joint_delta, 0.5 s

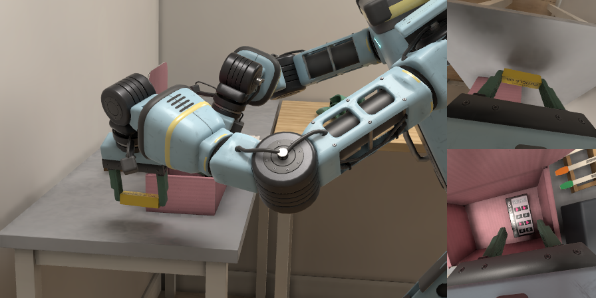R joints 93 20 -76 106 -131 97 78, 506 -41 840, 34 0 -94, 0 -100 0, 63. L joints 80 28 -40 79 -110 97 118, 590 190 837, 0 -38 -93, 100 -8 3, 74. Torso joints 389. Base. Camera 283 1466 1250, 12 -96 -24, -99 -13 2

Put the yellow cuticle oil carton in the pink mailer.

R586611510618609540557500 L533581456554596551092496 B500500500
